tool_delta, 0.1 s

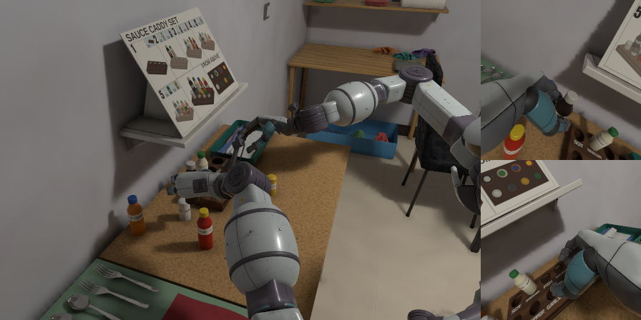R 21 628 1108, -75 57 -34, -41 -1 91, 58, tips 21 18 153, 30 97 155, 6 97 155. L -141 594 823, -20 57 80, 97 -1 25, 35, tips 21 -28 153, 30 -83 155, 6 -85 154. Base. Camera 768, 0 53 85, 100 0 0

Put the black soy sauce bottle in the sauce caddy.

R500500500500500500501t500500500i500499500m500500500 L515518523500500500485t502478495i500515496m500507498 B500500500
